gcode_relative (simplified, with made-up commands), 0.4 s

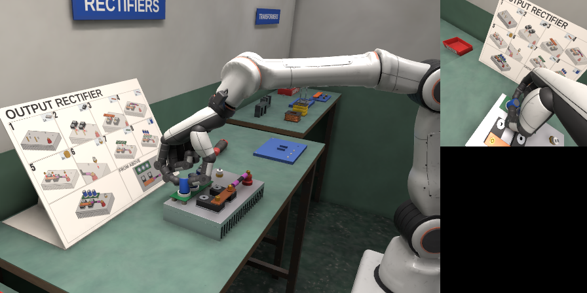R 578 304 75, -16 22 -96, 98 15 -13, 7, tips 24 45 154, 25 85 156, 9 62 94, -14 58 84, -30 58 76. Base. Camera 155 950 476, 43 -83 -36, -88 -48 6

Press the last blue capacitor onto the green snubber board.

G91 G1 X0.3 Y-0.2 Z2.3 A-2.1 B-1.1 C0.0 S0.0
M100 (middle) 0.0 1.0 -2.4
M100 (ring) -0.1 0.6 -2.4
M100 (little) -0.5 0.8 -2.0
